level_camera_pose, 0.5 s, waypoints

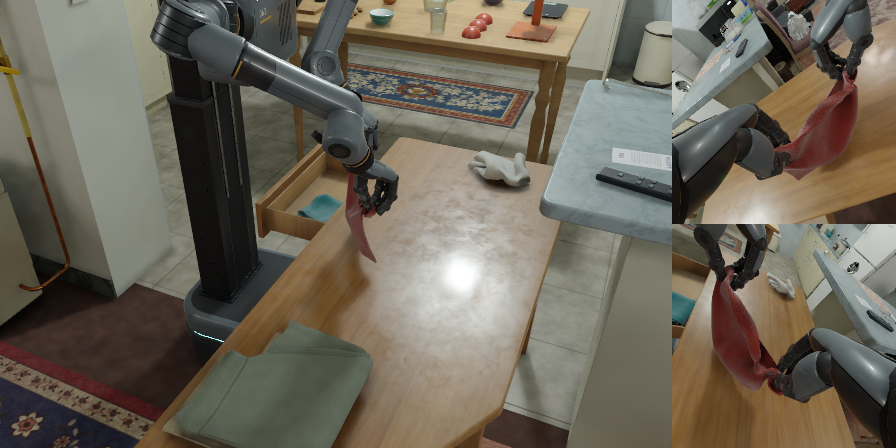R 64 744 1152, -9 100 0, 83 8 56, 0, tips 19 42 121, 25 60 125, 6 58 125, -13 52 121. L 40 725 1341, -7 100 0, -95 -7 31, 2, tips 15 -42 121, 25 -60 125, 6 -60 125, -13 -52 121. Base. Camera 1657, -1 57 82, 100 1 0
R516686538491600500583508556000t500500500i500500500m500500500r500500500 L510681585493600500405493531002t500500500i500500500m500500500r500500500 B500500500

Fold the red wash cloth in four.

R515688538489599499582510556000t502525487i498479491m500489495 L509683585490600500406491532000t506475488i498521491m500511495
